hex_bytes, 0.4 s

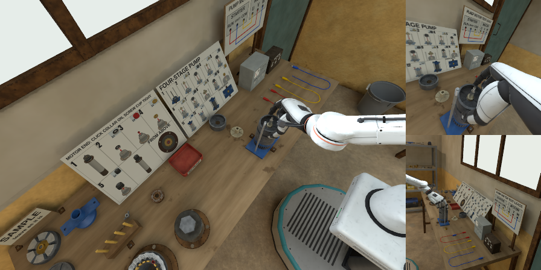R 235 639 443, -30 94 19, 19 -14 97, 56, tips 20 14 177, 21 119 178, 9 64 89, -15 61 79, -31 59 72. Base. Camera 802, -7 84 53, 100 8 0

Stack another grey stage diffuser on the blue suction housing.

7D97F0877800800800B288137F5801800800800800800800800800800800800800800800800
